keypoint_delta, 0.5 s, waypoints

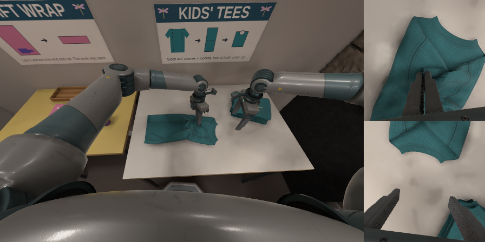R 303 558 380, 0 100 0, 6 0 100, 100. L 105 636 418, 9 98 -20, 40 -22 -89, 4. Base. Head 3 56. Camera 670, 0 83 56, 100 0 0

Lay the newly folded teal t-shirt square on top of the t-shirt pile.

R500500500500500500500500500 L498508509506497491501500498 B500500500
